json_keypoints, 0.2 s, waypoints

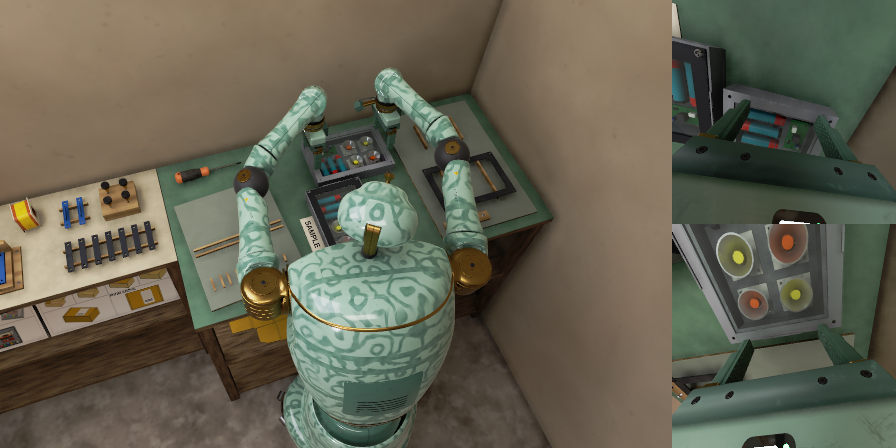R 702 -163 869, -7 -3 -100, 98 20 -7, 90. L 654 69 866, -7 1 -100, 98 21 -7, 90. Base. Camera -387 210 2138, 52 -12 -85, -14 -99 5
{"right": {"points": [710.1, -159.0, 988.6, 648.2, -174.3, 873.1, 755.6, -151.9, 864.9]}, "left": {"points": [662.8, 67.9, 985.4, 708.1, 80.6, 862.0, 600.5, 58.0, 869.4]}, "base": [0.0, 0.0, 0.000]}

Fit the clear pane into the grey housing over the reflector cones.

{"right": {"points": [711.0, -153.3, 983.1, 646.3, -166.3, 868.8, 753.3, -143.5, 858.5]}, "left": {"points": [664.9, 64.7, 980.3, 707.5, 74.2, 855.7, 600.3, 51.0, 866.0]}, "base": [0.0, -0.1, -0.001]}
